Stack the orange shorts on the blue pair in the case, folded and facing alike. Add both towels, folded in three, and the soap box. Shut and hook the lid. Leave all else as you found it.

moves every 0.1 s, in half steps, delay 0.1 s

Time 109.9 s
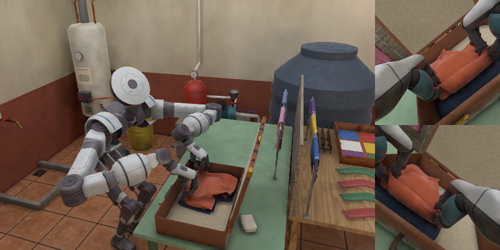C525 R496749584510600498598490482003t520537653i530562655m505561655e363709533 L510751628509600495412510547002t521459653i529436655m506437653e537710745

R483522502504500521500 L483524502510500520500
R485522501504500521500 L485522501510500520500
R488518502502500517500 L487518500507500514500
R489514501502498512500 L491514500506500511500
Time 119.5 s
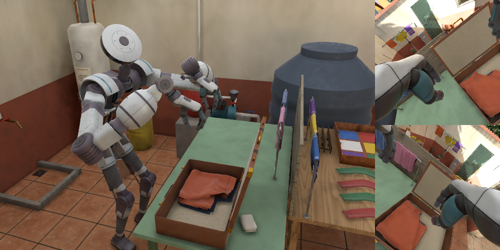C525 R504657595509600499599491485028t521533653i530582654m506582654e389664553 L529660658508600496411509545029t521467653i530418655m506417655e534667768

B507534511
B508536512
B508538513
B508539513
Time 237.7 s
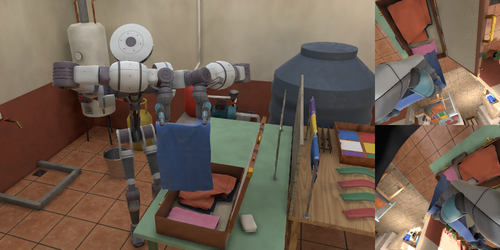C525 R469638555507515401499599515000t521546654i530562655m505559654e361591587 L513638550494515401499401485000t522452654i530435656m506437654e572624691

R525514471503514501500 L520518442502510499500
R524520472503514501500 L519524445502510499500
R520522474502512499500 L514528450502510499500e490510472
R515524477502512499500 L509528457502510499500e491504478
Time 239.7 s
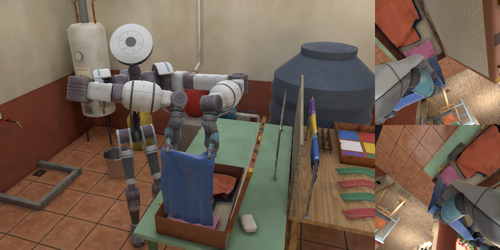C525 R474664541488524404503597524000t521546654i530562655m505559654e375606582 L517666528480524405495403477000t522452654i530435656m506437654e567635675

R500506500 L499506498e499494498
R499514498 L498512496
R497524495 L497522495502500499500
R498528492502500499500 L498528492
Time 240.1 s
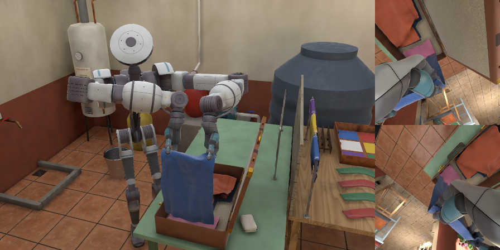C525 R474665541488524404503597524000t521546654i530562655m505559654e375607581 L517667527480524405495403477000t522452654i530435656m506437654e567634675

R500532496504500500500 L500534496504500500500
R502532504 L502534504
R504530516504500500500e506506499 L507530517504500500500
R508528528e506506499 L509526527
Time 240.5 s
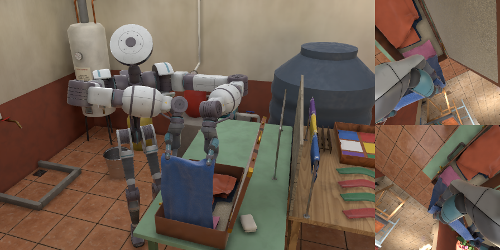C525 R474673541488526404503596526000t521546654i530562655m505559654e376610580 L516674527480526406495404474000t522452654i530435656m506437654e567637675

R509522531504500498500 L509522531504500498500
R509526531504500500500 L508528532506500499500
R509524527504500500500 L510528528
R509528527506500499500 L509528527504500500500
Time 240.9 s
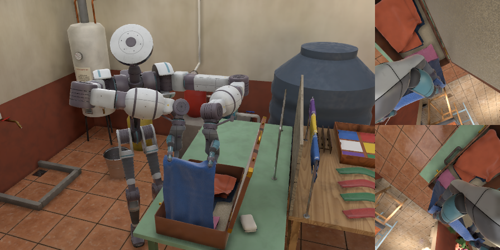C525 R476677547488529405503596529000t521546654i530562655m505559654e378612580 L518679533480529406494404472000t522452654i530435656m506437654e569638678

R509530527506500499500 L508528525506500499500
R509530527504500500500 L508528525
R509530527504500500500 L507530526504500498500e507502519
R508530525504500500500 L508532528504500500500
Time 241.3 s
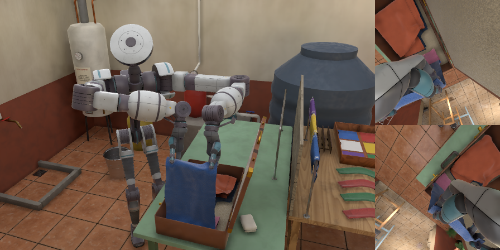C525 R478683552488532406504595532000t521546654i530562655m505559654e380615579 L520685538480532407494405468000t522452654i530435656m506437654e571640682

R508528525506500499500 L508528525506500499500
R507532526 L508534525506500499500
R508530525504500498500 L508530523504500498500
R508530525504500500500 L508530525504500500500
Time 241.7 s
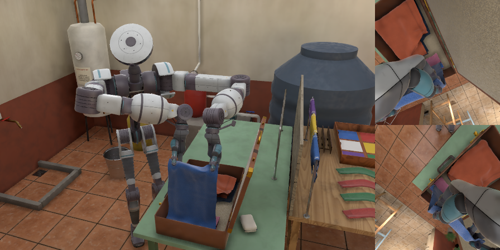C525 R479690557489535407504594535000t521546654i530562655m505559654e383619579 L522692544481536409493407465000t522452654i530435656m506437654e572642686

R507530526506500499500e513512500 L508530525506500499500
R507530526 L508530525
R508530525504500500500 L508530525504500500500
R508530525506500499500 L508528525504500500500e507500517
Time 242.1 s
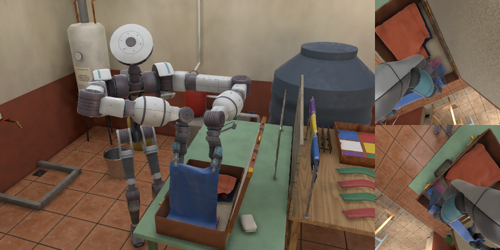C525 R481696563489538408505592538000t521546654i530562655m505559654e386622579 L524698549481539410492408462000t522452654i530435656m506437654e574644689

R508528523 L508528523506500499500
R506526520504500500500 L506526520
R506518515 L503518514
R504514512 L504514512502500499500
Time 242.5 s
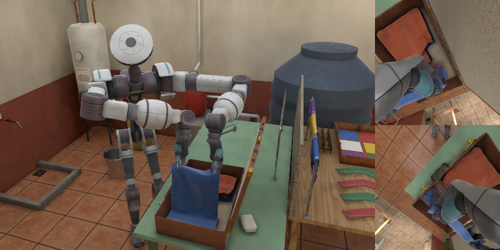C525 R483703568489542410505591541000t521546654i530562655m505559654e389626579 L525705554481541411492409459000t522452654i530435656m506437654e575645693

R501508506502500499500
hold
L500500500
R500500500
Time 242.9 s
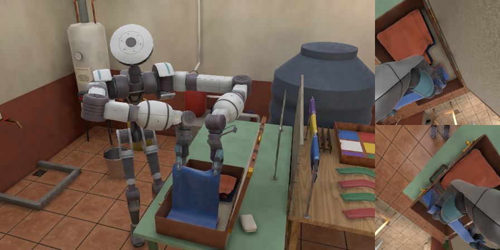C525 R483704569489542410505591542000t521546654i530562655m505559654e389627579 L526706555481542411491409459000t522452654i530435656m506437654e575645694

hold
hold
hold
hold
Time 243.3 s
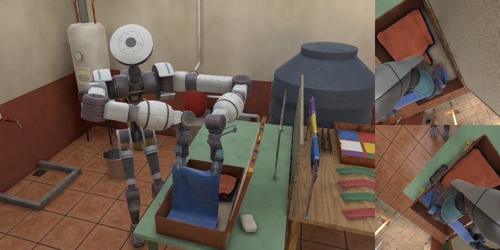C525 R483704569489542410505591542000t521546654i530562655m505559654e389627579 L526706555481542411491409459000t522452654i530435656m506437654e575645694

hold
hold
hold
hold
R498504496 L498506496
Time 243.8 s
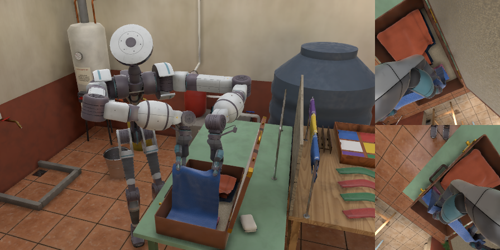C525 R483704569489542410505591542000t521546654i530562655m505559654e389627579 L526706555481542411491409459000t522452654i530435656m506437654e575645694

R495510491 L497510490502500499500
R494518485502500499500 L493518483
R493522479504500500500 L493520479503500501500
R492526475 L492526475504500500500
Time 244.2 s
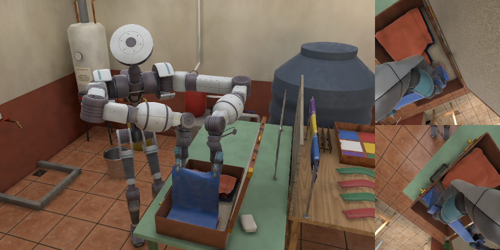C525 R482707567489543410505590543000t521546654i530562655m505559654e388628578 L525708553481543412491410458000t522452654i530435656m506437654e575646691

R491528473504500500500e487508498 L492526472
R491528473e485510497 L491528473504500498500
R491526473504500498500 L492528475504500498500
R490532476 L490534476504500500500
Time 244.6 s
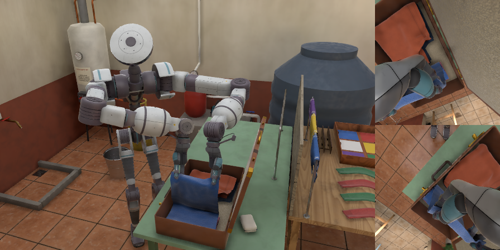C525 R480713561489546412506589546000t521546654i530562655m505559654e385632577 L523715547481546413490411455000t522452654i530435656m506437654e571648683

R491528473504500498500 L492528472504500500500
R491528471 L491526471
R490528472504498500500 L491528471504500498500m501509495
R491528473504498500500 L490530472504498498500
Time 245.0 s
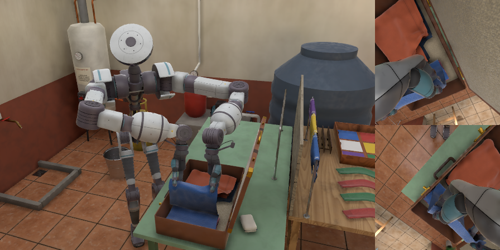C525 R479719555489548413506588547000t521546654i530562655m505559654e383635577 L522720542481548414490412453000t522452654i530435656m506437654e569650678

R490526472504500500500 L491526473504498498500
R490528472 L491528473
R491528473504500498500 L492526472504500500500
R492528472504500498500 L490528472
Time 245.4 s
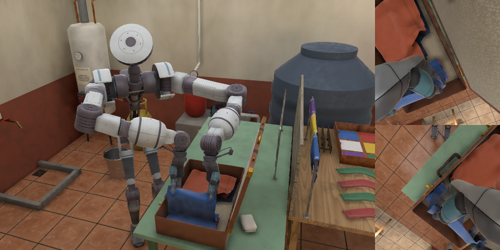C525 R477724550489550414506587550000t521546654i530562655m505559654e380639576 L519726536482550415490413451000t522452654i530435656m506437654e565652671

R490526472e492510497 L490526472504500498500e478506466
R490528472504500500500 L490528472504500498500e478506466
R491526473 L492524472e478508466
R492526475504498500500 L493526474504500498500
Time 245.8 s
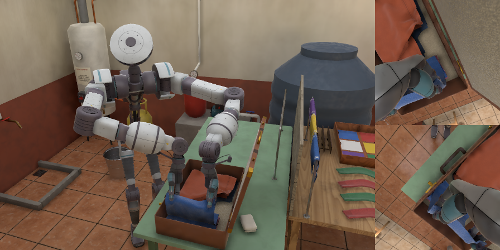C525 R475730544489553416507585552000t521546654i530562655m505559654e379642575 L517732530482553417489415449000t522452653i530435656m506437654e560654664

R492524477 L492524477
R495518482502500499500 L495518482502498499500
R496512488 L496512488503498501500
R497504495 L497504495
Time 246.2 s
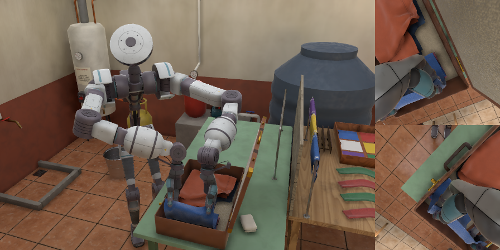C525 R473735539489554417507584554000t521546654i530562655m505559654e377646575 L516737525483554418489416447000t522452653i530435656m506437654e556657658

L499502498500500500500
hold
hold
R500508500502500499500 L500506500502500499500
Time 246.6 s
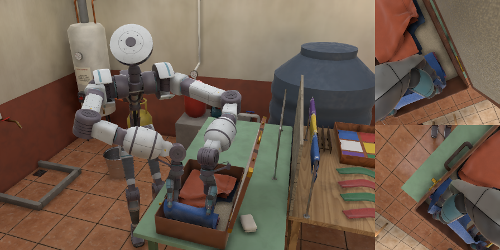C525 R473735539490554417507584554000t521546654i530562655m505559654e377646575 L516737525483554418489416447000t522452653i530435656m506437654e556657657

R499514498504500500500 L499514498504500500500
R499522498506500499500 L499522498506500499500
R500524500508500498500 L499526498508500498500
R503526505511500499500 L500526504510500497500
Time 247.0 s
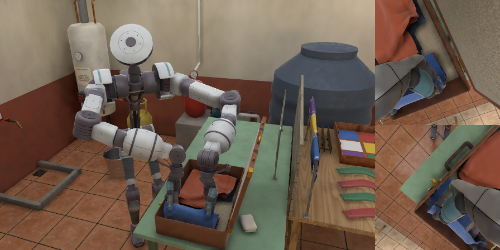C525 R473739539490557418507582556000t521546654i530562655m505559654e377648575 L516740525483557420488418444000t522452653i530435656m506437654e554658656

R504524512511500499500 L504524512510500497500
R508524523508500498500 L509522522508500498500
R510522533508500498500 L510522533508500498500
R512516536509500500500e510506502 L512518536510500497500e511494512
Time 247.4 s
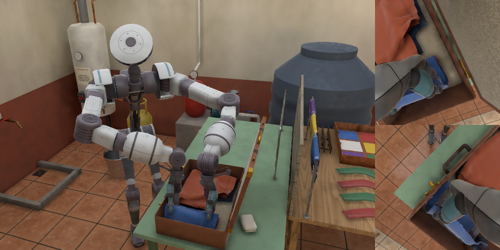C525 R474744542490562422508578562000t521546654i530562655m505559654e377652575 L517746528484562423487422439000t522451653i530435656m506437654e553660655

R511512535509500500500 L512512536511500499500e510490511
R510512533511500499500 L510510533511500499500
R510512533510500497500 L510510533511500499500
R509510531510500497500 L510510528508500498500
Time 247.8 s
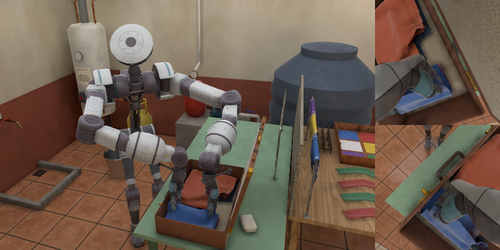C525 R477747550491568427508574567000t521546654i530562655m505559654e379654576 L519749536485568428486426434000t522451653i530435656m506437654e556659658

R509504527508500498500 L511506526508500498500
R508502520506500499500 L508502523506500499500
R507502517504500500500 L504500516506500499500
R503502510 L502502508
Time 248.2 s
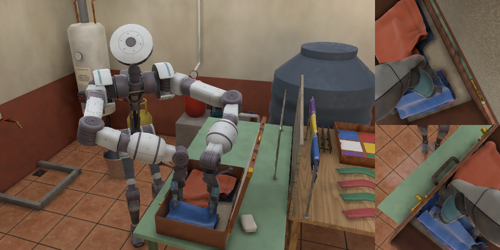C525 R479748555492571430509570571000t521546654i530562655m505559654e380656576 L521750542485571431485430430000t522451653i530435656m506437654e557658660

hold
hold
L500500500
hold
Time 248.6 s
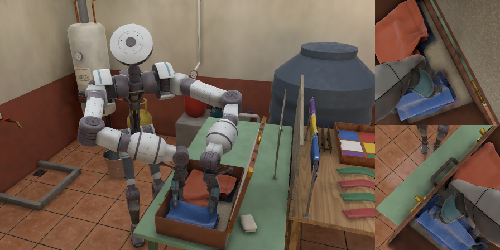C525 R479748556492572431509570571000t521546654i530562655m505559654e380656576 L522750542486572432485431429000t522451653i530435656m506437654e557658660

hold
Rt503523490i499487494m501498497 Lt502478491i499515493m500503497
R500498500503500501500t501503497i500506500m501513501 Lt501499498i499496499m500489500
Rt501487500i500521500m500523501 L500500500502498499500t500516500i499483500m500479501
R500498500502500499500t501483500i501520501m501520501 L500498500t499520500i498481500m500481501
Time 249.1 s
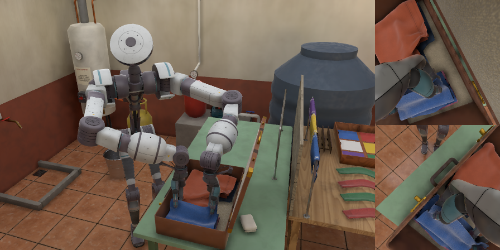C525 R479748556492572431509569572000t520546653i529564655m505563654e380656576 L522750542486572432485431429000t522451653i531433656m506434653e557658660

R500500500502500499500t501482501i500520499m501516500 Lt500520501i499482499m500487501
Rt500492500i500508500m501507500 L498498501503500501500t500508500i500492499
R501498502502500499500t500499500i500502500m500503500 Li500498499
R501498502502500499500i500499500 L500498500502498499500t500499500
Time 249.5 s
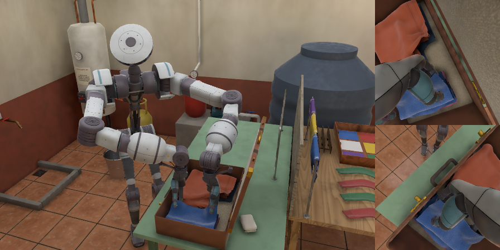C525 R479748556492573432509568572037t521529653i530587654m506585655e380656576 L522750542486573433486432428037t521471653i529413654m506414655e557658659

R500498500503500501500 L502500499502498499500i500501500
R500500500503500501500 L501498502
R504498507504500500500 L503498510504498500500
R507496517504500500500 L505496518506498499500
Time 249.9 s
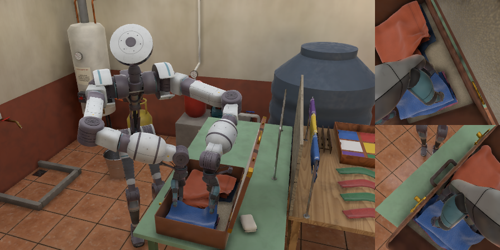C525 R479748556492574433509567574035t521530653i530586654m506586655e380656576 L522750542487574434486433427036t522470653i529414654m506414655e557658659

R508494523504500500500 L507494521506498499500
R507494526506498499500 L508494525506498499500
R508494523506498499500 L508494523506498499500
R508494523506500499500 L508494523506498499500
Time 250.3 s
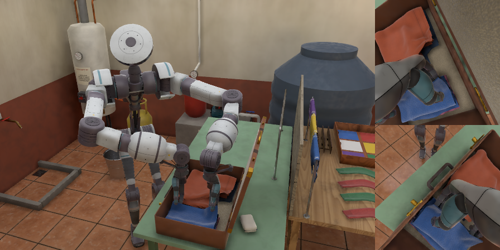C525 R480747561492577436509564576035t521530653i530586654m506586655e380657576 L523749547489577437487436424036t521470653i529414654m506414655e558657660

R508496523506500499500e505496502 L508496523506498499500e507486510
R508496523506500499500 L508496523506498499500
R509494522504498500500 L508494523
R508496523506498499500 L508496523506498499500
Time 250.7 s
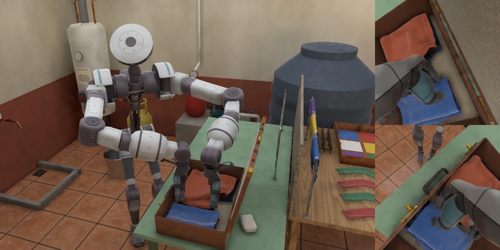C525 R482746565493579439509561579035t521530653i530586654m506586655e381656576 L525747552490579440487439422036t521470653i529414654m506414655e560654663

R506496515 L506496515
hold
hold
hold
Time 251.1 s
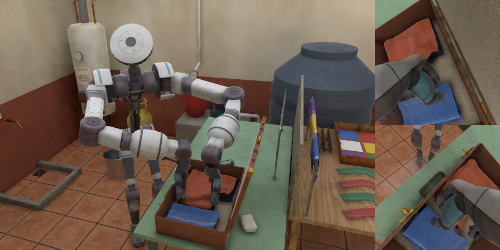C525 R483745569494581441508559580035t521530653i530586654m506586655e381657577 L526747555491581442488441420036t521470653i529414654m506414655e561654664

R500482504498500501500t500499500i500502500m500502500 L500494500
R501462511496498500500t500495500i500505500m500505500 L498484501
R500438513493494499500t500492500i500508500m500508500 L496472502497498499500
R494426514491494500500t500489500i500510500m500510500e493446495 L495466503496496500500
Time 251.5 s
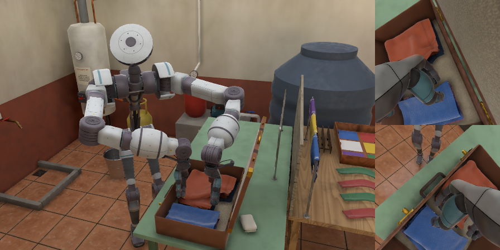C525 R483740570495580440507560579041t521527653i530589654m506589655e380653576 L526745555491581442488441420036t521470653i529414654m506414655e561653665

R490410512489494501500t500489500i500511500m500511500e491434496 L493462504496496500500
R486402507488492502500t500488500i500511500m500511500e486432498 L494460505496496502500
R478394498486490503500t500488500i500511500m500511500e475432500 L496458505496494502500
R472396490485490501500t500488500i500511500m500511500e469432500 L496458505496494500500
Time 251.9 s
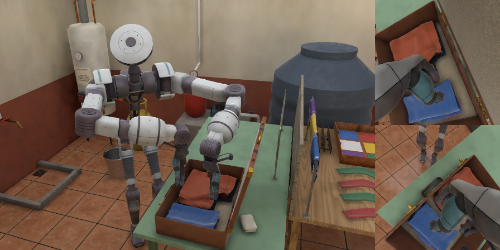C525 R481724572498575434503566575065t521516653i530601655m506601655e378642575 L524738556493579439490439422036t521470653i529414654m506414655e563650667

R467414484486496498500t500489500i500511500m500511500e462442500 L496462505496496500500
R464434483487504496500t500490500i500510500m500510500 L496460505496496500500
R464458487488516490500 L497464506496496502500
R467470492491526487500 L497464504496496502500e506478511
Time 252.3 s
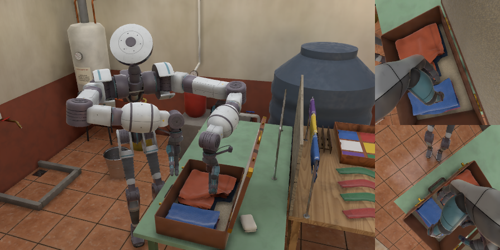C525 R475705569501568426502574568093t521501653i530615655m506615655e370630575 L524730557495577436493436423036t521470653i529414654m506414655e564647669

R467480497493532483500 L500468504496494500500
R468484499493532483500 L498468505496494500500
R466488500493532483500 L498472510496496500500
R466486500493530483500 L501472506496496500500
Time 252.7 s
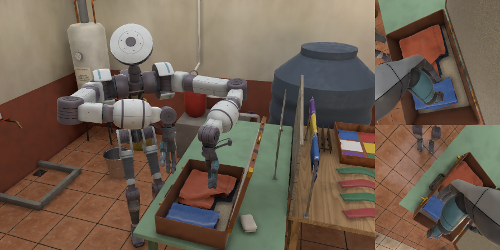C525 R467700568493563423524576560099t521498653i530618655m506618655e361628575 L523722558497575434496434425036t521470653i529414654m506414655e566643672

R467484497495530482500 L503474510496494500500
R464486496497530481500 L503476514496492500500
R464486496499530480500 L505476518493492499500
R464484496499530480500e449498506 L506476520493492499500
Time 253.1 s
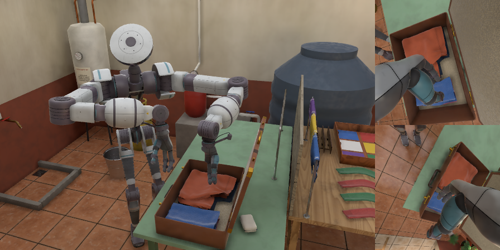C525 R460697567484562423546573550099t521498653i530618655m506618655e351629576 L524717560500573431500431427036t521470653i529414654m506414655e568641675

R467484497498530479500e447498507 L508476525493492499500
R467484497498528479500e448502509 L509478529493492499500
R467486497498528479500 L509480531493492499500
R464486496501528479500 L509480534493492499500
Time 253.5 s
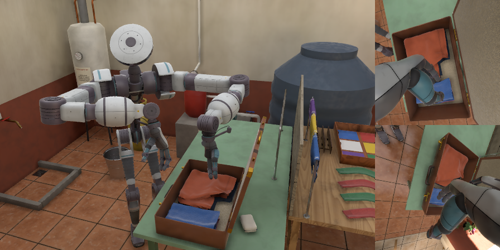C525 R452693567477565427568564535099t521498653i530618655m506618655e337629578 L526711565505568427503427432036t521470653i529414654m506414655e572640684

R463488494502528478500 L510482537493492499500
R463488494501528477500 L512482536493492499500
R464488496503528476500 L513482538494492501500e514490545
R464488496503526476500 L514482540494492501500
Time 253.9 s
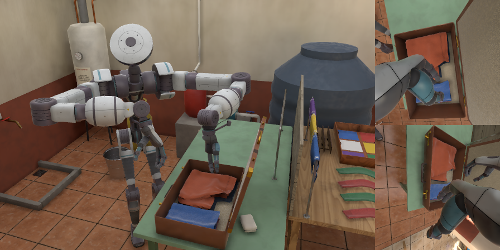C525 R445691566474569432582553522099t521498653i530618655m506618655e328631580 L528707572510565424507424436036t521470653i529414654m506414655e574639691

R463488494503526476500 L512482541493492499500
R461492495503526476500 L512486541493492499500
R463490494503526476500 L513486538493492499500
R463490494505524475500 L513486538493492499500
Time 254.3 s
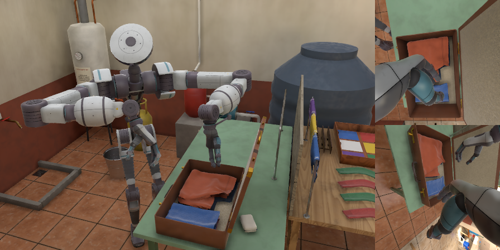C525 R437689565474575439593536506099t521498653i530618655m506618655e315635584 L531704580514560422510420440036t521470653i529414654m506414655e577638701

R463492494507524474500 L513488538495492498500
R461490495509524473500e434512534 L512486536495492498500
R461494495509522473500 L510486533493490499500
R461494493507522474500 L512488532493490499500
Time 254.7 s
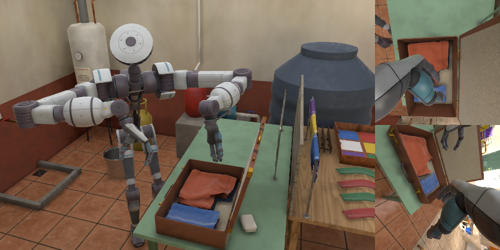C525 R429687564480583449598516488099t521498653i530618655m506618655e298639592 L534700589520556420513417446036t521470653i529414654m506414655e579639712

R461494495507524474500 L514486531492492497500
R461494495509524473500 L514488531494492497500e505492540
R461496495510520472500 L515488533494490497500e503496537
R459496494512518471500 L514488531491490496500e502500539
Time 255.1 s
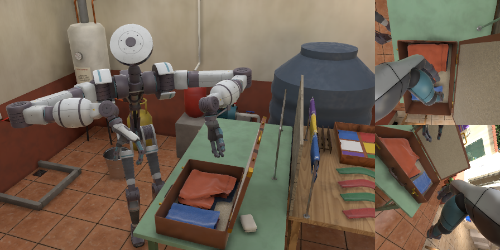C525 R421686564489589456596498472099t521498653i530618655m506618655e285643601 L537697595526551418515414451036t521470653i529414654m506414655e580639720

R458500493513520473500 L517494532492490497500
R461496493512520471500 L517488532492490497500
R460504496513518473500 L519494533494490497500
R459500494512518471500 L518490531493490495500
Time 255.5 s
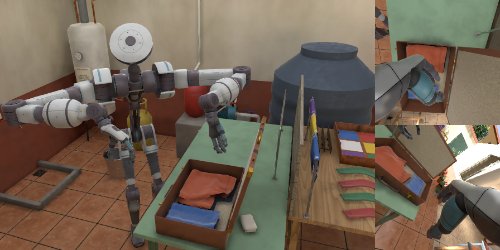C525 R413686563503594465589482459099t521498653i530618655m506618655e273645613 L541695602533546417516411457036t521470653i529414654m506414655e581640729

R459498494514518470500 L520490530493490495500
R459500494514518470500 L518490531492490497500
R459502494515516472500 L520492530492492497500
R459502494517514471500 L521492532492492497500
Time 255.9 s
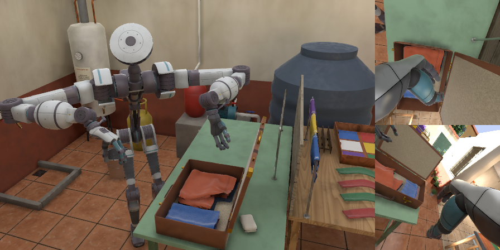C525 R406686562517595472580470447099t521498653i530618655m506618655e265646623 L545693608539541418516409463036t521470653i529414654m506414655e581641735

R459502494518514470500 L521494532494490497500
R459504494517514471500 L521494532494490497500
R461506495516512474500 L519496528494492497500
R466506495515510477500 L517496525494492497500
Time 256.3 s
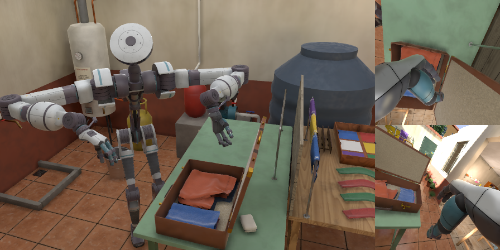C525 R399686562534592481567462436099t521498653i530618655m506618655e257646635 L549691614545535418517406469036t521470653i529414654m506414655e580642744

R475506495510508481500 L515496519495494498500
R482506496509508486500 L512498514496496497500
R490504498505504493500 L506500508497496499500
hold
